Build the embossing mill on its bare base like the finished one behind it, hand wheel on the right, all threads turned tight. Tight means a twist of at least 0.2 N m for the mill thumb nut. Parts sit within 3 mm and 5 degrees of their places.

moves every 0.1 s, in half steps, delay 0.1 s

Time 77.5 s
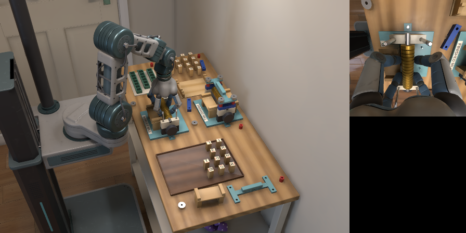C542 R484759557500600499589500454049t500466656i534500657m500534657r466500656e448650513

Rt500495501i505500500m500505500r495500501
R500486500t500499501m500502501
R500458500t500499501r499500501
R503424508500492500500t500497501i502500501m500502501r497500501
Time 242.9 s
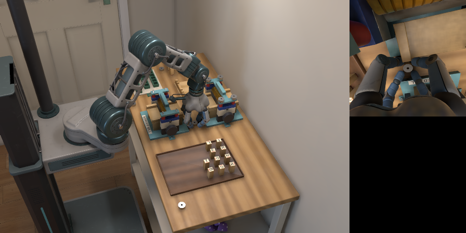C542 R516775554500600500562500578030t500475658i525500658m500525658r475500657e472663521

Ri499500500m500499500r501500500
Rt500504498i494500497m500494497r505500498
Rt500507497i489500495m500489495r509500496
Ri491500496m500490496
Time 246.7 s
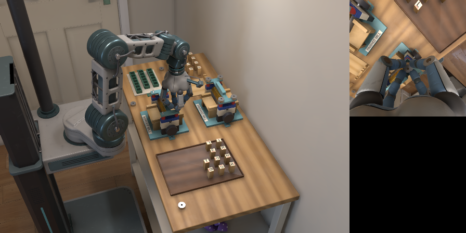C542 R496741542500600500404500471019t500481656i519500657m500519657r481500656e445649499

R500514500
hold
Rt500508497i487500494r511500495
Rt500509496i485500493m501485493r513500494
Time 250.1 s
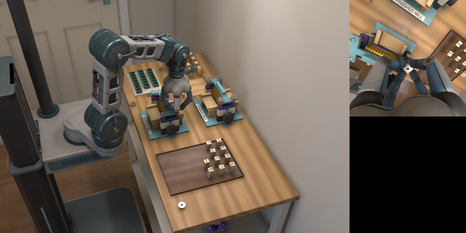C542 R496744542500600500493500400018t500482656i519500656m500519656r481500655e446650500

R498500499500590500500t500498500i502500500m500502500r498500500
R498502499500546500500t500496500i504500500m500504500r496500500
R498502499498514499500
R500500500r498500500
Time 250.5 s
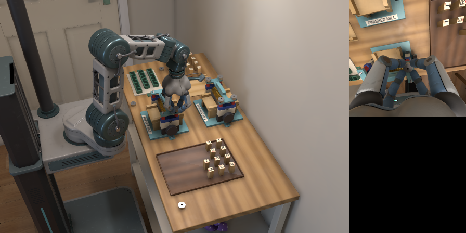C542 R496744542500600500437500422024t500479657i522500657m500522657r479500656e446649500

Rr501500500
Rt500497500i502500500m500502500r499500501
Ri502500500r498500501
R500498500500474500500i502500500r497500501
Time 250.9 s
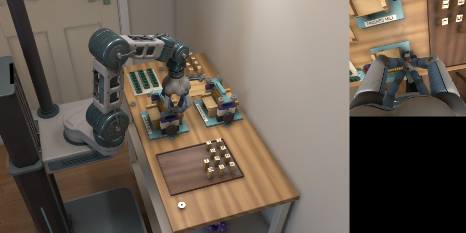C542 R496744542500600499436500423030t500476657i524500657m500525657r477500656e446649500

R500494500502430501500m500501501
R500492500502396501500r498500501
R500494500500384500500t500499500i501500500
R500496500500382500500
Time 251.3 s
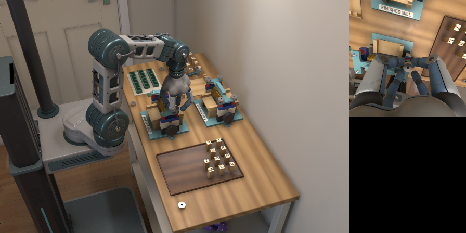C542 R496743542500600500474500404032t500474657i526500657m500526657r475500657e445649500

R499498502500382500500
R500500500500382500500
R500500500500382500500
R500500500500382500500
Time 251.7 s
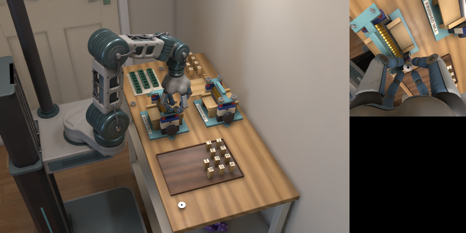C542 R496743542500600500563500422033t500473657i526500657m500526658r474500658e445649500

R500500500500382500500
R500500500500382500500
R500500500500384500500e500506496
R500500500500384500500
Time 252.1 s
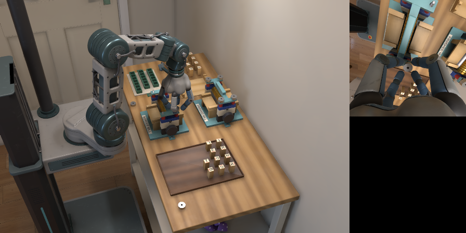C542 R496743543500600500600500495033t500473657i526500657m500526658r474500658e445649500

R501500498500382500500
R502500501500382500500
R501500503500382500500
R500498500500382500500
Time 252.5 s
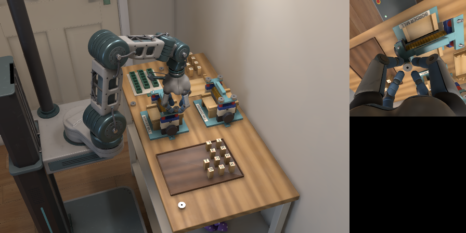C542 R496743543500600500570500571033t500473657i526500657m500526658r474500658e445650499

R500500500500382500500
R500500500500384500500
R500500500500382500500
R500500500498382499500
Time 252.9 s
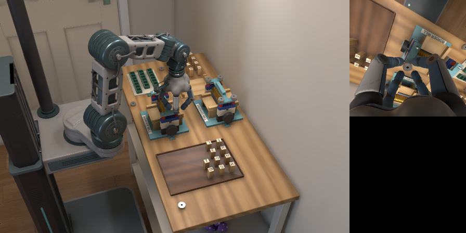C542 R496743542500600500494500600033t500473657i526500657m500526658r474500658e445650500

R500500500498382499500
R500500500500382500500
R498502499500382500500
R500504500500384500500
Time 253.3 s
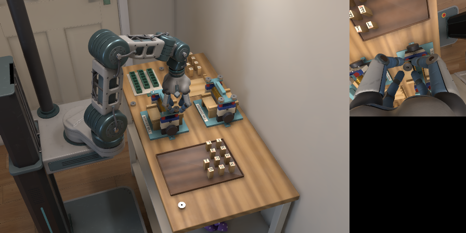C542 R496743542500600500421500562033t500473657i526500657m500526658r474500658e446650500

R500506500500384500500
R500506500500382500500t500504501i496500501m500494500r505500500
R500502500500382500500
R500500500500408500500t500505500i495500500r505500500
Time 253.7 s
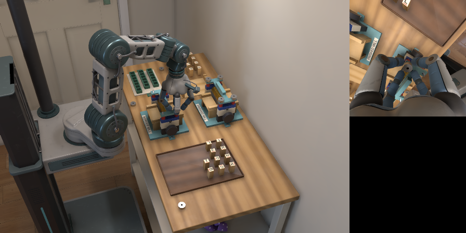C542 R496744542500600500400500493031t500474657i526500657m500525658r475500658e446650500

R500500500500452500500t500503499i497500499m500497499r503500499
Rt500506497i491500496m500491496r509500496
Rt500509496i486500494m500485493r514500494
Rt500510496i485500493m500484492r515500493
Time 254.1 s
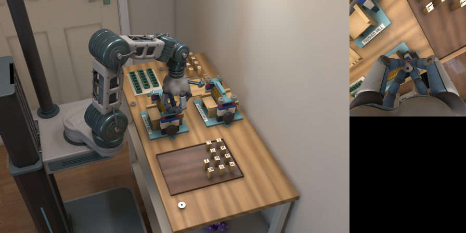C542 R496744542500600499412500453021t500479657i521500657m500520657r480500657e446650500

R500498500500508500500t500511495i483500492m500482491r517500492
R500498500500546500500t500510495i484500492m500483491r516500492
R500498500501588498500i486500493m500484492r515500493
R500498500501612498500t500508496m500485493r514500493
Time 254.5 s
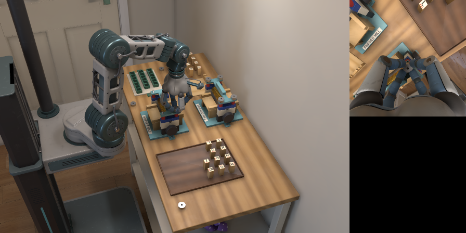C542 R496744542500600499407500464019t500480657i520500657m500519657r481500657e446650500

R500498500500618500500e500506496
R500498500500618500500i487500494m500486493r513500493
R500498500500618500500
R500498500500618500500r514500493
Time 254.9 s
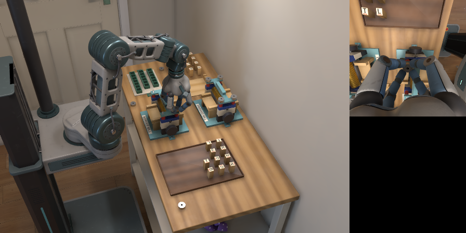C542 R496744542500600500415501553020t500480657i520500657m500519657r481500657e446650500

R500498500500618500500
R498498499500618500500
R500498500500616500500
R498498499500616500500
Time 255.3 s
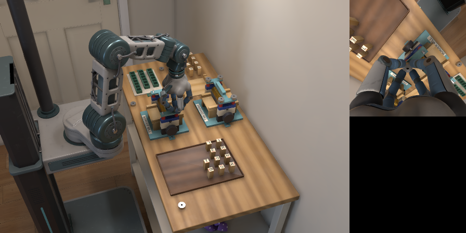C542 R496744542500600500483500598020t500480657i520500657m500519657r481500657e446650500

R498498499500618500500
R498498499500618500500
R498498499500618500500
R498498499500618500500i487500493m500485492
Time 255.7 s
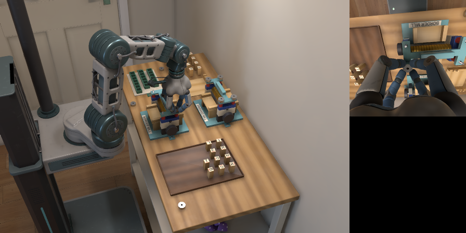C542 R496744542500600500561500579020t500480656i520500657m500519657r481500657e446650500

R498498499500616500500
R497498501500616500500
R498498499500618500500
R500498500500618500500t500509496i486500493m500484492r515500492e500506496
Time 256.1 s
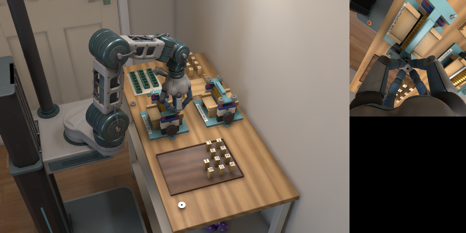C542 R496744542500600500600500507019t500480656i520500656m500519657r481500657e446650500

R499498502500618500500
R497498501501616498500r516500492
R499498502500616500500
R499498502500618500500
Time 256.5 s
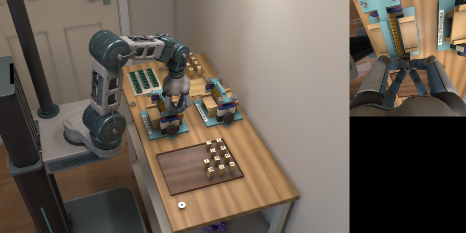C542 R496744542500600499579500439019t500480656i520500656m500519657r481500657e446650500

R500498500503618499500
R500498500501618498500
R499498502500618500500t500507497i489500495m500488494r512500494
R499498502500618500500t500502499i496500498m500496498r504500498
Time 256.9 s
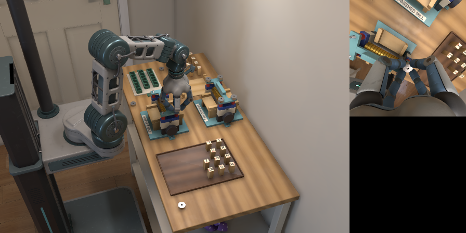C542 R496744542500600500497500400019t500480656i520500657m500519657r481500657e446650500

R500498500500610500500t500499500i501500500m500501500r499500500
R500498500500570500500t500497500i503500500m500503500r497500500
R500498500500528500500t500496500i504500500m500504500r496500500
R500500500
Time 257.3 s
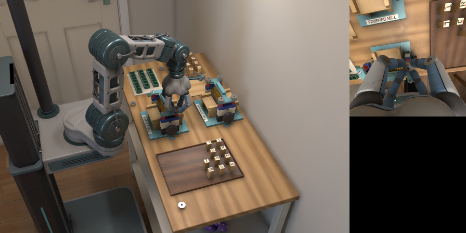C542 R496744542500600500439500421024t500478657i522500657m500522657r479500657e446650500

Rm500503500r497500500
Rt500498500i502500500m500503500r497500500
R500498500500474500500
R500494500500430500500
R500492500500396500500t500499501r499500501
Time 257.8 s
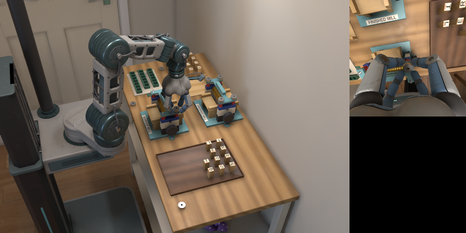C542 R496744542500600500443500418032t500475657i525500657m500526657r475500657e446650500

R500494500500384500500
R500498500500384500500
R500500500500384500500i501500501
R500500500500382500500
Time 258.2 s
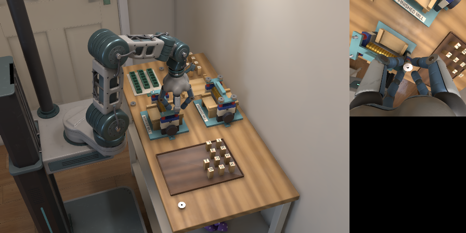C542 R496743542500600500517500401033t500474658i526500657m500526657r474500658e445650500

R500500500500382500500
R500500500500382500500
R500500500500382500500
R500500500500384500500
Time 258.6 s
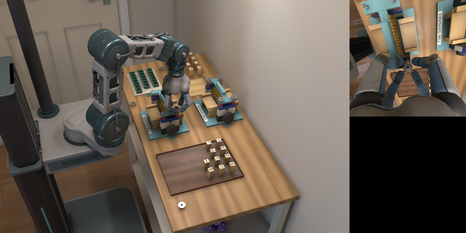C542 R496743542500600500585500447033t500474658i527500658m500526657r474500658e445650500

R500500500500384500500
R500500500500382500500
R500500500498382499500
R500500500498384499500
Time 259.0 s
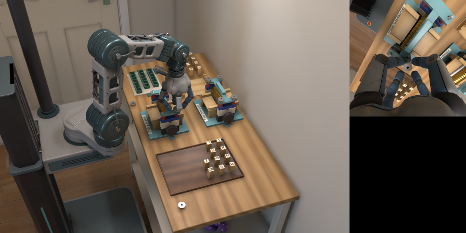C542 R496743542500600500599500517033t500474658i527500658m500526657r474500658e445650500

R500500500500384500500
R500500500500382500500
R500500500500382500500
R499500502498382499500
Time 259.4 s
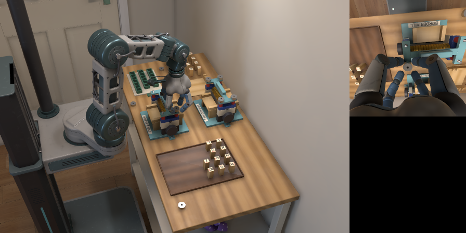C542 R496743542500600500544500590033t500474658i527500658m500526657r474500658e445650500

R500500500498384499500
R500500500500384500500
R500500500500382500500
R500500500500382500500
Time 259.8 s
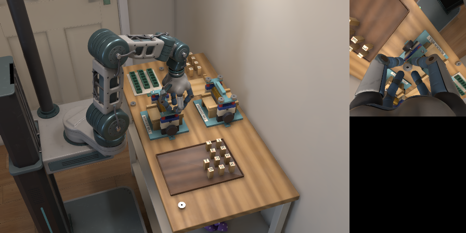C542 R496743542500600500473500596033t500474658i527500658m500526657r474500658e445650500

R500502500500382500500
R500504500500384500500
R500506500500384500500
R500506500500382500500t500505500i494500500m500495500r506500500
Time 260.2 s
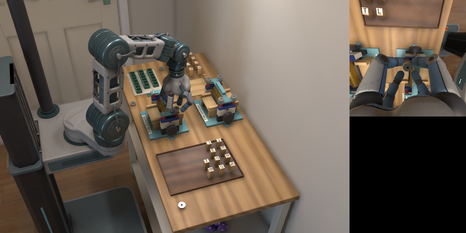C542 R496744542500600500406500534033t500474658i527500658m500526657r474500658e446650500

R500502500500382500500
R500500500501408498500t500506500i494500500m500495500r506500500
R500500500501452498500t500502499i496500498m500497499r504500498
Rt500506497i491500495m500492496r509500495
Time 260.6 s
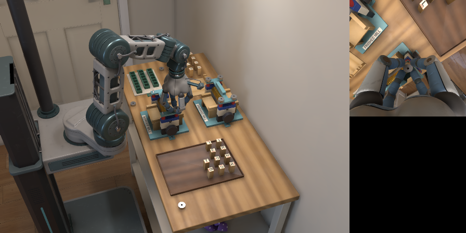C542 R496744542500600500409500458024t500479658i522500658m500522657r479500658e446650500

R500500500t500509496i485500493m500487494r514500493
Rt500510496i485500493m500486494r515500493
Rt500511495i482500491m500483492r518500491
hold
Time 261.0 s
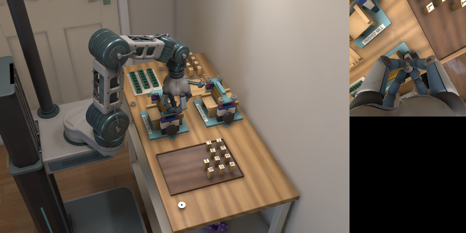C542 R496744542500600500412500453020t500480657i520500657m500520657r480500657e446650500

Rt500510495i483500492m500485492r516500492
R500496500t500509496i484500493m500486493r515500493
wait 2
R500496500500546500500t500508496i486500493m500488494r514500493
R500498500500594500500t500507496i487500493r513500494
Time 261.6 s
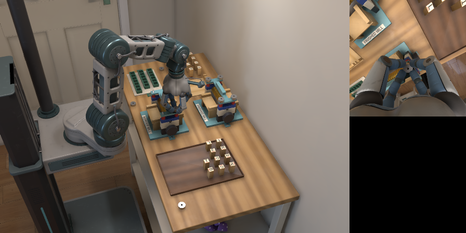C542 R496744542500600500412500453020t500481657i520500657m500520657r481500657e446650500

R499498502500616500500t500507497i488500494m500489495r512500494
R500496500500616500500
R500498500500616500500t500508496i486500493m500487494r514500493
R500498500500618500500
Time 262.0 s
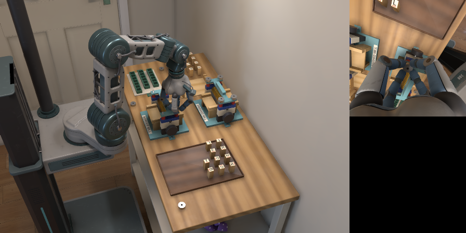C542 R496744542500600500401500514020t500480657i520500657m500520657r481500657e446649500

R498496499500618500500m500488494r513500493
R499498502500618500500
R499498502500618500500m500487493r514500493
R499496502500618500500t500509496i485500493m500486493r515500493
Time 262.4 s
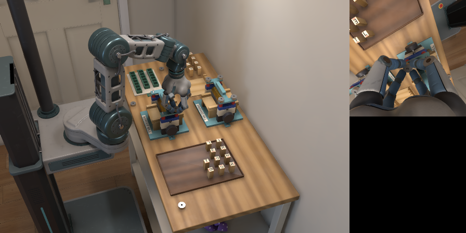C542 R496745542500600500453500588020t500481656i520500657m500520657r481500657e445649501

R500496500500616500500i484500492m500486493r516500492
R500498500500616500500m500485493
R500498500500618500500
R500496500500618500500e500502494
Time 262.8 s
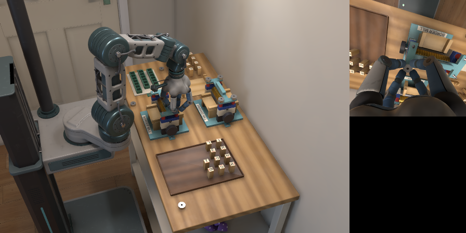C542 R496745542500600500534500594020t500480656i519500657m500519656r481500657e445649502

R500496500500618500500m500486493
R498496499503618499500
R499498502500618500500
R499498502500616500500i486500493m500487493r515500493
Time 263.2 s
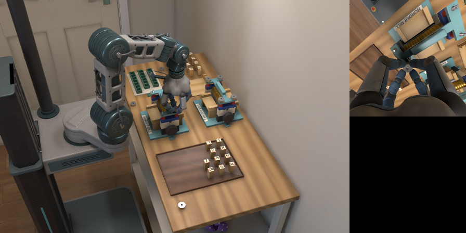C542 R496745542500600500593500537020t500481656i519500657m500519657r481500657e445649501

R500498500500616500500t500508496
R500496500501618498500
R500496500500618500500r514499493
R499498502500618500500
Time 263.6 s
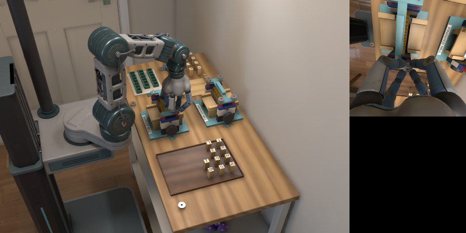C542 R496745542500600500594500466020t500481656i519500657m500519657r481500657e445649502

R499498502500618500500
R500496500501616498500r515499493
R500496500500616500500e499498497
R500498500500618500500t500506497i489500494m500489494r512500494
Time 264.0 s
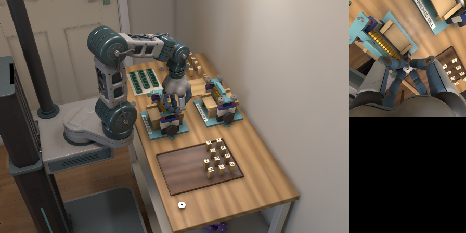C542 R496745542500600500528500404020t500481656i519500657m500520657r481500657e444649503

R500498500500618500500t500502499i496500498m500496498r504500498
R499496502500610500500t500499500i501500500m500501500r499500500
R497496501500570500500t500497500i503500500m500503500r497500500
R498498499500528500500t500495500i504500500m500504500r495500500
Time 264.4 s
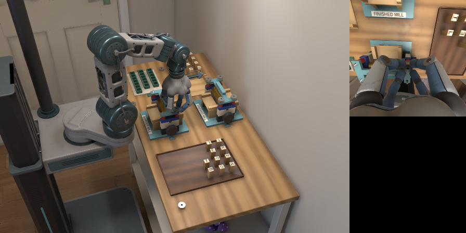C542 R496745542500600500457500410021t500480656i520500657m500520657r480500657e444649504

Rt500497500r496500500
Ri503500500r497500500
Rt500499500m500502500r498500500
Rt500498501i502500500
Rt500498501m500501501r499500500
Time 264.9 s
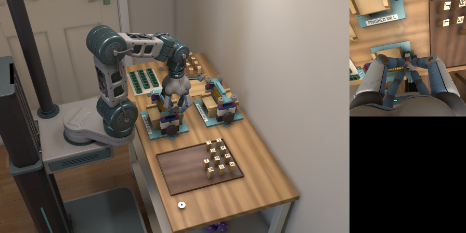C542 R496744543500600500439500421031t500475657i525500657m500525657r475500657e443649504

R500502500m500501501r499500500
hold
hold
hold
R500496500500454500500
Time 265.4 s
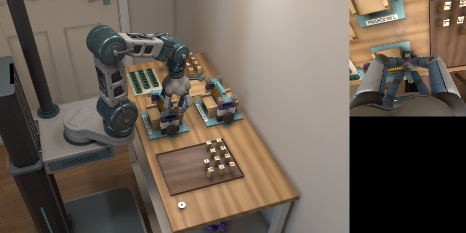C542 R496744542500600500439500421033t500474657i526500657m500526658r474500657e443649504

R500494500500408500500
R500494500500386500500
R500496500500386500500
R500498500500384500500t500499500
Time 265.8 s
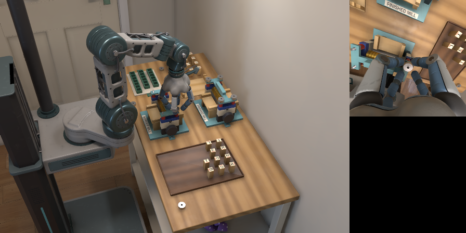C542 R496743543500600500496500400033t500474657i526500657m500526658r474500657e444649503

R500498500500384500500
R501500498500384500500
R501500498500384500500
R500500500500384500500
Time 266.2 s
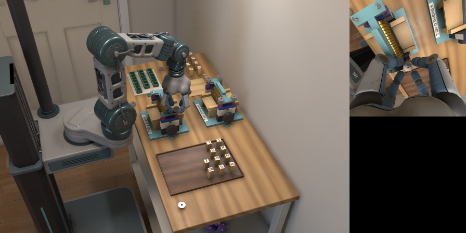C542 R496743542500600500571500429034t500473657i526500657m500526658r474500657e444649502

R500500500500386500500
R499500502500386500500
R500500500500384500500
R500500500500384500500
